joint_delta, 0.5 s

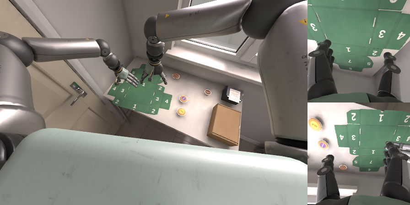R joints 110 -1 -116 84 -64 18 89, 543 58 260, 6 3 -100, 5 100 3, 126, tips 0 -75 145, 23 74 147, 0 74 147, -23 74 147. L joints 94 45 -117 90 -52 2 35, 606 264 145, 17 -15 -97, 18 98 -12, 126, tips 0 76 145, 23 -74 147, 0 -74 147, -23 -74 147. Torso joints 894. Base. Head 7 61. Camera 123 10 752, 48 5 -88, 12 -99 0

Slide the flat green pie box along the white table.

R379492429368596408436500i500500500m500500500r500500500 L404339460112566670368500 B500500500
